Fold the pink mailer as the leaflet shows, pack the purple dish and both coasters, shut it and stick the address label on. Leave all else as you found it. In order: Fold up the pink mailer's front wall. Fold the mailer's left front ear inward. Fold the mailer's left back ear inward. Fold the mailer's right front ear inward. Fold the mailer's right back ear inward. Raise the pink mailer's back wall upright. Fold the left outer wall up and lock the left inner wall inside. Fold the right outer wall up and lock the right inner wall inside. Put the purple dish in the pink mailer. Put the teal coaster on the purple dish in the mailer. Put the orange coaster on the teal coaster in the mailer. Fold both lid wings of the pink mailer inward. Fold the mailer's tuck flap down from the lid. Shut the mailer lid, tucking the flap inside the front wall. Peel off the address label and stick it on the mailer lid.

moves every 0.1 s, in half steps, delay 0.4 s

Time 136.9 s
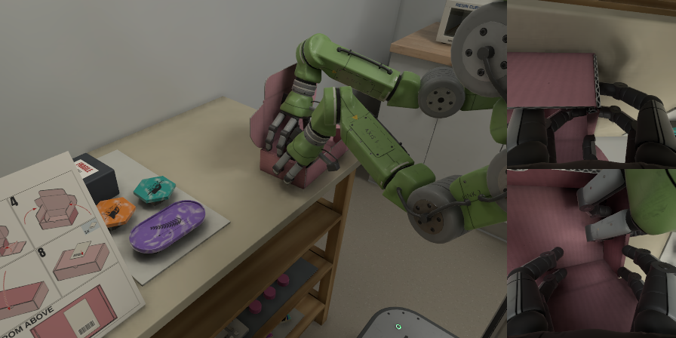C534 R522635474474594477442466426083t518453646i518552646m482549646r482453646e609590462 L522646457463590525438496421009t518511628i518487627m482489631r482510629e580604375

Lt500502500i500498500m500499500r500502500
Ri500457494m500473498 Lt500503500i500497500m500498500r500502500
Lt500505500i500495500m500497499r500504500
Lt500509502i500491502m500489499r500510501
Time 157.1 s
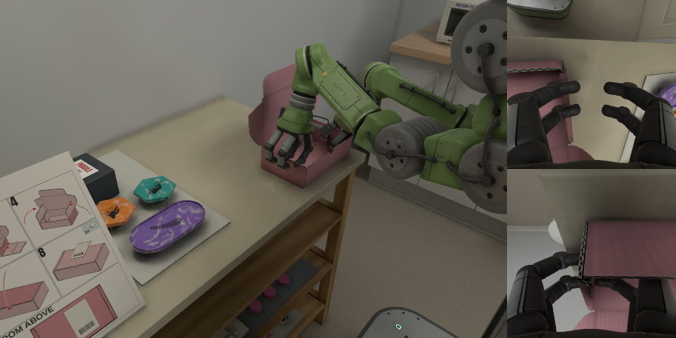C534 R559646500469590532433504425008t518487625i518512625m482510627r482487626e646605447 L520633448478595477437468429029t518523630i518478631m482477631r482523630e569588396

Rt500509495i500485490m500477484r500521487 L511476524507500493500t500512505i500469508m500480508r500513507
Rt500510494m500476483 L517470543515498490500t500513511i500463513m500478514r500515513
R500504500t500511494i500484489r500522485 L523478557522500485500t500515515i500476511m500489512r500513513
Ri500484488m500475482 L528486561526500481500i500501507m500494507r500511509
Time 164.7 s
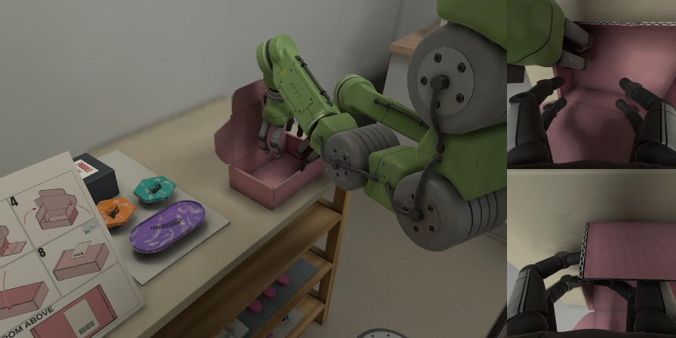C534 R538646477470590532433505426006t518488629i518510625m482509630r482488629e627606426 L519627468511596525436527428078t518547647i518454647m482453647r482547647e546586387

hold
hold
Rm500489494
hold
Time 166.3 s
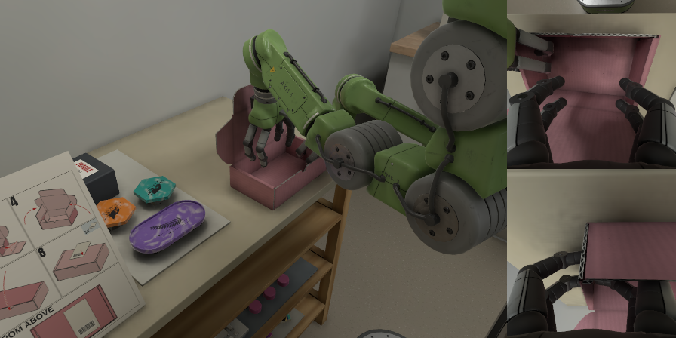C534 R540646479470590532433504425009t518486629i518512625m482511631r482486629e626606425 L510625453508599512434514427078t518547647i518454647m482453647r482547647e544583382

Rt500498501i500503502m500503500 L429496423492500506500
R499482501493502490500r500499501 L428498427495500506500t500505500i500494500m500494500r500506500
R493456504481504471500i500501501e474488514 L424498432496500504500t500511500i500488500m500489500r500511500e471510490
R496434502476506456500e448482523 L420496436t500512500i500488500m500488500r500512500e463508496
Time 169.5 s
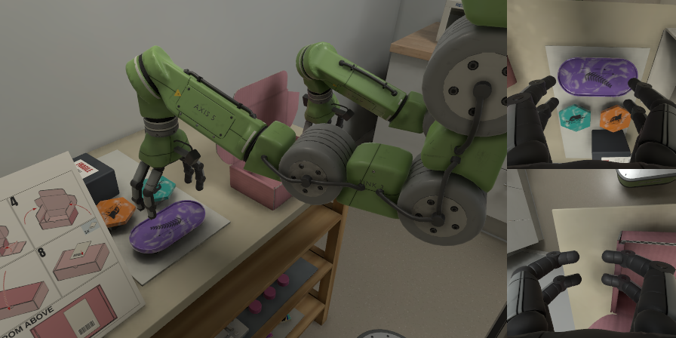C534 R550633482522594526437534431027t518477631i518520629m482521629r482477631e604593435 L458623406500600500433500426104t518560647i518441647m482440647r482560647e524580371

R507526504i500508506m500507505
R507526504503500494500i500509507m500508505
Ri500510507m500509506
Ri500511507m500510506
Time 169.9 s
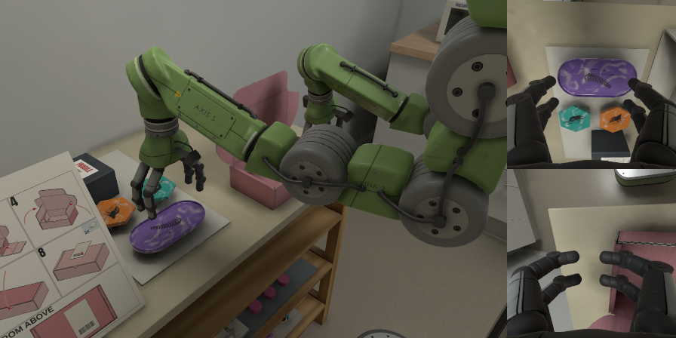C534 R549634482520595525436532430024t518477631i518518627m482518628r482477631e604594436 L458623406500600500433500426104t518560647i518441647m482440647r482560647e524580372

R506516503i500512508m500511506
R506490503
R499462507497502500500i500512507m500511505
R481438515482500516500i500508503m500507502
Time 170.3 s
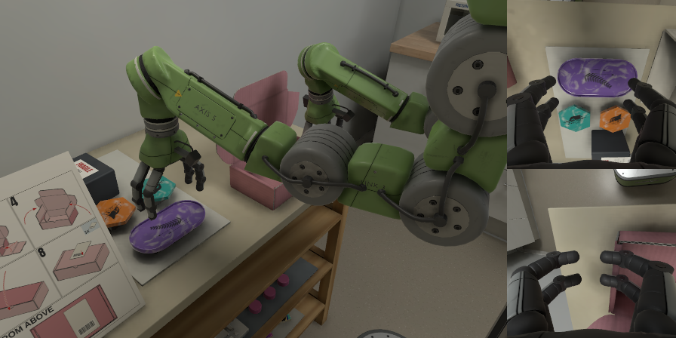C534 R549634482520595524437532429025t518478631i518519628m482519629r482477631e604594436 L458623406500600500433500426104t518560647i518441647m482440647r482560647e524580372

R474434519474500525500i500497497m500497498
R488462510482500516500i500493495m500493496
R500488503i500493496
Ri500496498
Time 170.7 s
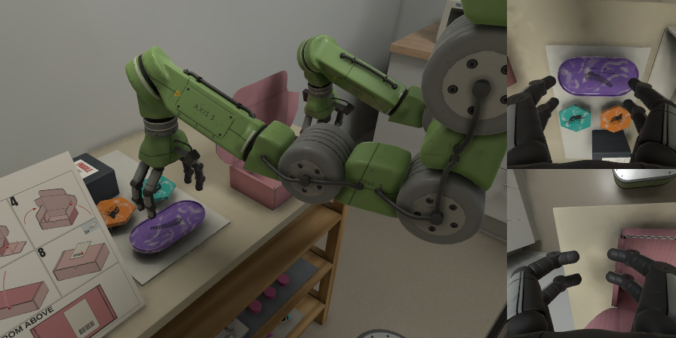C534 R548629483519596521436528429037t518477631i518530636m482530635r482477631e604591436 L458623407500600500433500426104t518560647i518441647m482440647r482560647e524580372

hold
hold
hold
Rt500496504i500504504m500503504r500496504
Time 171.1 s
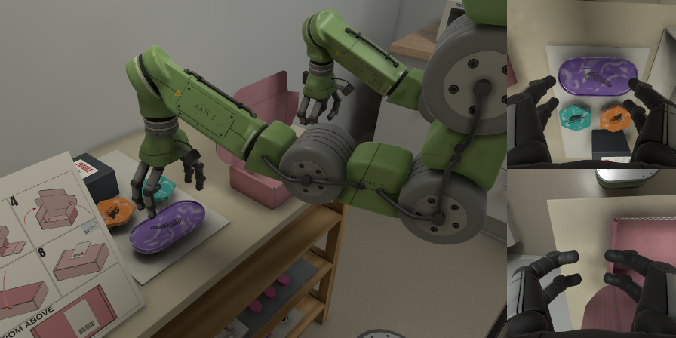C534 R545622485509599510434514426031t518477631i518524631m482524631r482477631e602584440 L458623407500600500433500426104t518560647i518441647m482440647r482560647e524580371

Rt500484512i500517513m500517513r500482513
Rt500466516i500536516m500536516r500464516
Rt500457511i500539511m500539511r500460511
Ri500532503m500532503r500468503
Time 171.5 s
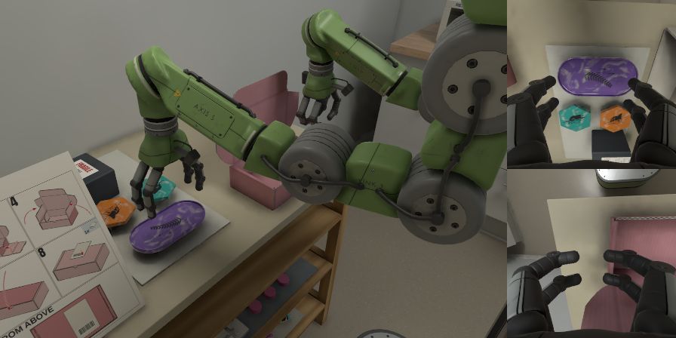C534 R545622485509599510434514426030t518477631i518523631m482524631r482477631e602584440 L458623407500600500433500426104t518560647i518441647m482440647r482560647e524580371

Rt500482499i500517499r500482499
Rm500507499
hold
hold
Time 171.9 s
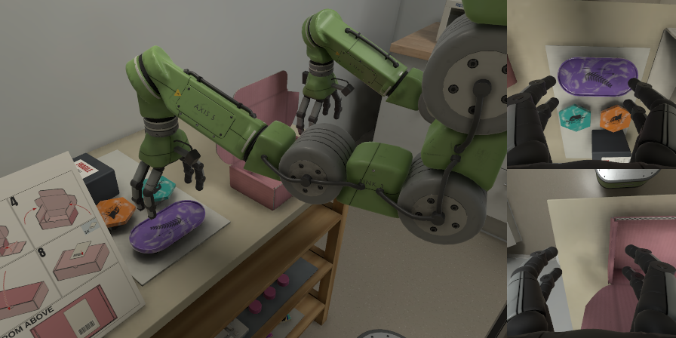C534 R545622485509599510434514426110t518437648i518562648m482562648r482438648e602584440 L458623407500600500433500426104t518560647i518441647m482440647r482560647e524580371

Lt500505499i500494499m500495499r500505499
Lt500518495i500481495m500482495r500518495
Lt500531488i500468489m500468489r500532489
Lt500530485i500465484m500465484r500535484
Lt500522487i500475486m500475486r500525486
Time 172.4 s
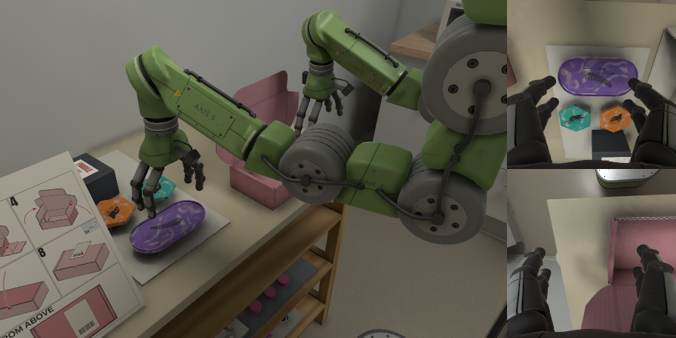C534 R545622485509599510434514426126t518426647i518574647m482573647r482426647e602584440 L458623407500600500433500426104t518560647i518441647m482440647r482560647e524580371

Lt500512490
Lt500505495i500496496
Lt500501498
Rt500502500i500499500m500499500r500502500 L501500499
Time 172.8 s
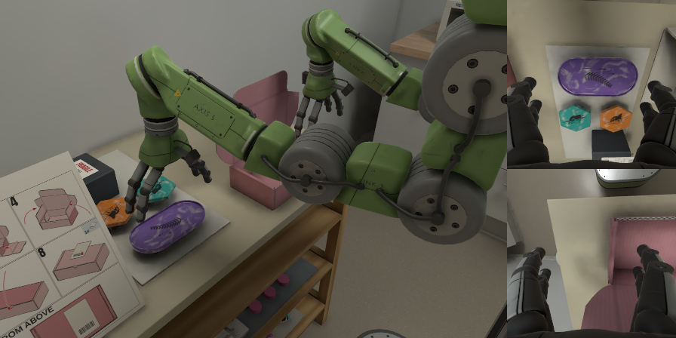C534 R545622485509599510434514426126t518426647i518574647m482573647r482426647e602584440 L458623407500600500433500426126t518590636i518410638m482410637r482590637e524580371

R500496500499482504500t500508500i500493500m500493500r500508500e506496500 L497524494
R500494503496462507500t500512500i500489500m500489500r500512500 L493554490
R500492506496450507500t500511499i500490499m500490499r500511499 L491566489
R500492506495448509500t500508499i500490499m500490499r500510499 L491560492
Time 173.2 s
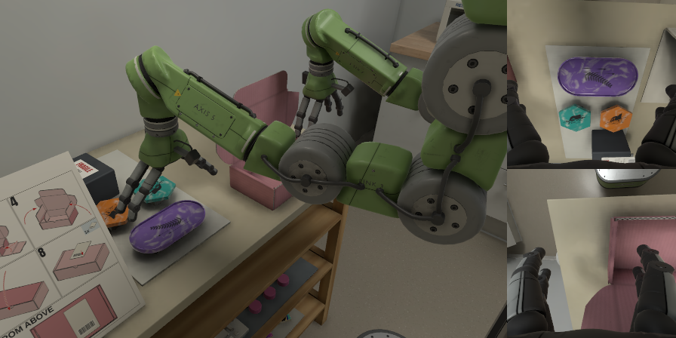C534 R545622485509599510434514426126t518426647i518574647m482573647r482426647e602584440 L458623407500600500433500426126t518601627i518398629m482398629r482602629e524580371

R500492506496448510500t500506500i500490500m500490500r500511500e511506502 L494554495
R500492506496448510500t500505500i500489500m500488500r500512500e509504505 L500546497t500498501i500502501m500502501r500498501e500516500
R502490507495448509500t500506500i500488500m500488500r500512500 L503528497t500493506i500508505m500508505r500492505
R502488513495448509500t500507500i500489500m500489500r500512500 Lt500488511i500513509m500513508r500487508e497510500
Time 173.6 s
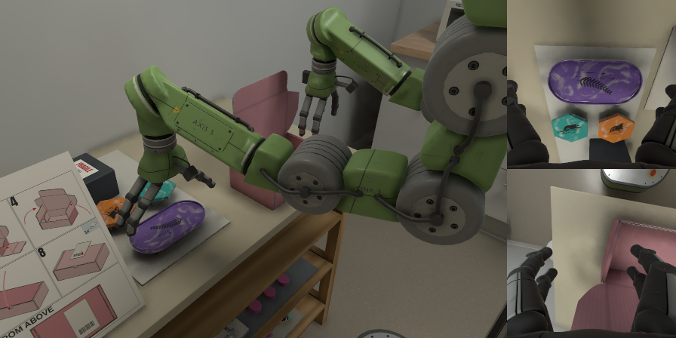C534 R545621486503599510453510413109t518438647i518563647m482563647r482438647e604585440 L457632405500600500433500426126t518601627i518398629m482398629r482602629e524585371

R505490524496448507500t500508500i500489500m500488500r500512500e498496520 Lt500488510i500512508m500512507r500487508
R508486535496448507500t500508500i500488500m500488500r500512500e495488526 L501498501500498500500t500498501i500503502m500502501r500497502
R511484543496448507500t500509500i500488500m500488500r500512500e494480530 Lt500495501i500509504m500508504r500492504e496506502
R512482549499446507500t500509500i500488500m500488500r500512500e491480536 Lt500489505i500519509m500517509r500482509
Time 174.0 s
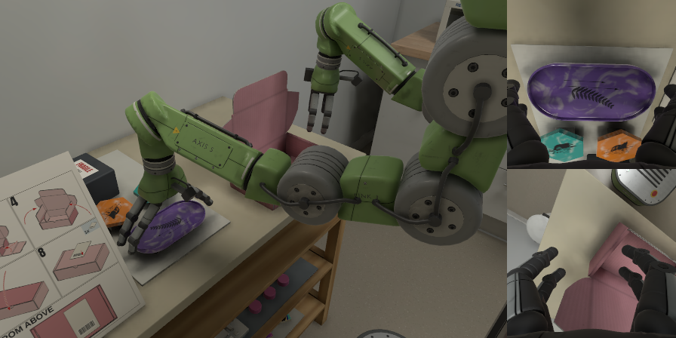C534 R544619487493600505489504401088t518445647i518550647m482549647r482452647e606586441 L455642404500600500433500426126t518598629i518402631m482401631r482599631e524589370

R506480549499446507500t500510500i500489500m500494500r500505500e487474540 L501500499t500485507i500524510m500523510r500476510e499506501
R497478547497448509500t500512500i500494500m500495500r500505500e482468546 Lm500522510r500477510e499504501
R477478542495450509500t500512500i500496500m500496500r500503500 Lr500477510
R454478534492450509500t500501500i500495499m500495499r500505499 L501502499500500500500
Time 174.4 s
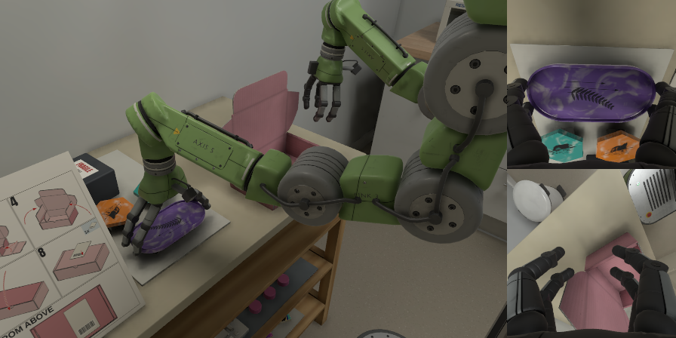C534 R545617494487599497528501404064t518456647i518536647m482535647r482466647e605584446 L456642405500600500434500425126t518592635i518408636m482408635r482592635e524590370

R461482521493466507500t500505499i500488497m500487497r500512497
R485490508497488503500t500504500i500501500m500499500r500501500
Rt500507499i500495499m500494499r500505499
Rt500502500i500506501m500505501r500495501
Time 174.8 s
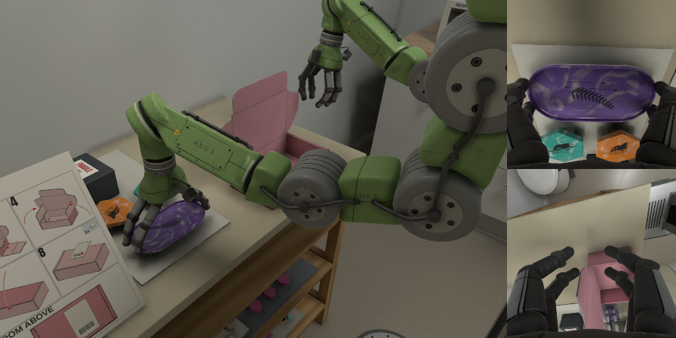C534 R543613504484598488563501423040t518470647i518526647m482527647r482473647e601577456 L456642405500600500434500425126t519590635i518410636m482410636r482591636e524591370

Rm500504501
R499500499r500495501
L503490500
R501498499 L507464501
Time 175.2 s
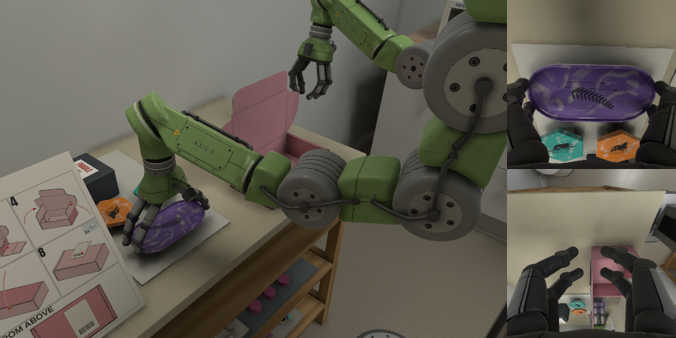C534 R538610507484597482574500433030t518475646i518521646m482521646r482479646e596573462 L456642405500600500434500425126t519590636i518410636m482410636r482591636e524591370

L516438507
L532426516
L552432527
L569450540
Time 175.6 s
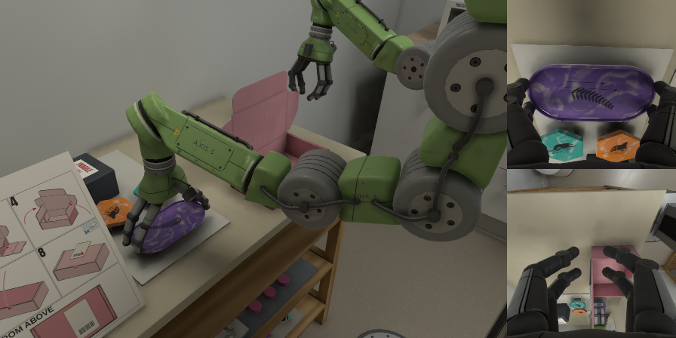C534 R538611507483597482574500433033t518475646i518525646m482524647r482475646e596574462 L456641405500600500434500425126t519590636i518410636m482410636r482591636e524591370

L582470552
L590484559500502497500
L591492563
L587498571
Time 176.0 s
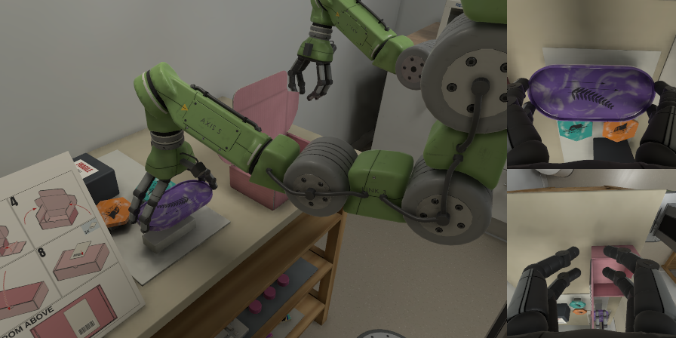C534 R538610507483597483574501433034t518475646i518525646m482525647r482475646e596573462 L462628408499600500434500425126t519590636i518410636m482410636r482591636e527584371

L583500575
L581502578
L579504579
L579504579t498487506i501522509m501521509r501477510
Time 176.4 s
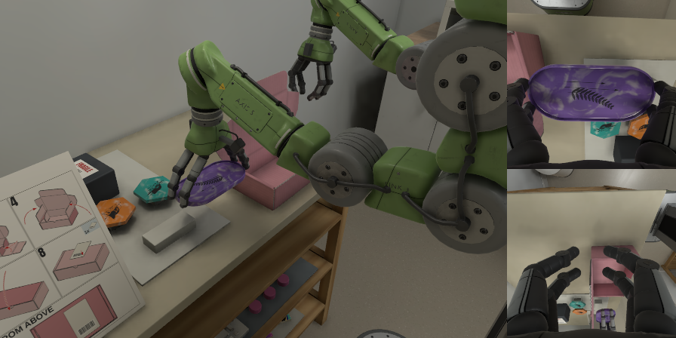C534 R538610507483597483574501433034t518475646i518525646m482525647r482475646e596574462 L480624420500600500433500426126t519590636i518410636m482410636r482591636e537582372

L579502579
L579502579
L566502564
L537500534
